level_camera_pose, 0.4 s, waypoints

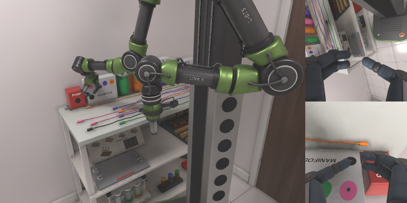R -408 496 1276, -19 96 19, -73 -1 -68, 22, tips 0 -20 129, 12 19 130, -12 19 130. L -14 383 697, -2 77 64, 8 64 -77, 21, tips 0 20 130, 12 -18 131, -12 -18 131. Base. Camera 591, -1 40 92, 100 4 0
R398624569481596519427499432022t500500500i500500500m500500500 L496596424498577564508564423021t500500500i500500500m500500500 B500500500

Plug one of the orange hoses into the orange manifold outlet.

R383636566479596518428497431022t500499500
